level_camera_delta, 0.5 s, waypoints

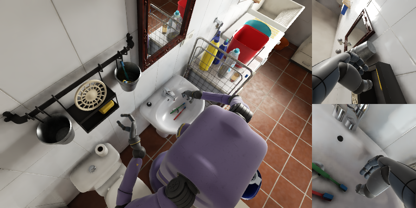R 371 1357 771, 3 100 1, -61 1 79, 26, tips 17 19 105, 26 61 106, 7 61 106. L -129 857 340, -86 -22 46, -50 44 -74, 26, tips 17 -19 106, 26 -61 106, 7 -61 106. Camera 2173, 6 89 45, 100 -7 0

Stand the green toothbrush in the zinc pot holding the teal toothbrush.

R499505500500499500499t500500500i500500500m500500500 L501505500500500500500t500500500i500500500
